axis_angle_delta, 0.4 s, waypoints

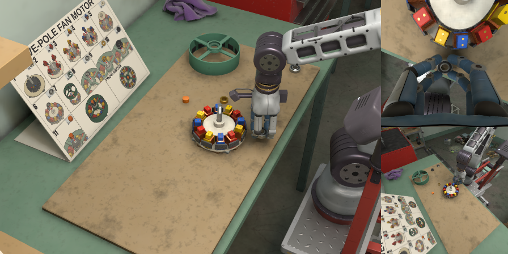R 551 77 52, 0 0 -100, 49 -87 0, 9, tips 19 -12 146, 18 14 146, -18 14 146, -18 -12 146. Base. Camera 240 1013 1005, 35 -63 -70, -88 -48 -1

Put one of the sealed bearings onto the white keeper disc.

position: 4.0 1.2 8.4; rotation: -0.22 0.98 0.02 0.1; gripper: 0.0; thumb: -0.1 0.9 -0.4; index: 0.0 -1.5 -0.6; middle: 0.0 -1.4 -0.6; ring: 0.0 1.5 -0.7
base: 0.0 0.0 0.0
